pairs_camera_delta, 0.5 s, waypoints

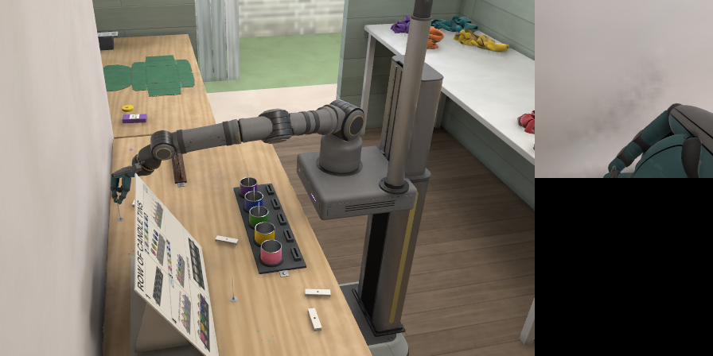R -421 61 1518, -24 95 18, -84 -30 45, 0, tips 12 33 104, 14 46 105, 5 37 61. Base. Camera 971, 1 -85 -53

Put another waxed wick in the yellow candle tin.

position x=+37 y=-53 z=-43 rotation rx=+0.1 ry=-11.3 rz=-7.0 thumb thumb_x=+0 thumb_y=+1 thumb_z=+0 index index_x=+0 index_y=-1 index_z=+0 middle middle_x=+0 middle_y=+0 middle_z=+0 | base forward=+0 left=+0 turn_left=+0.0
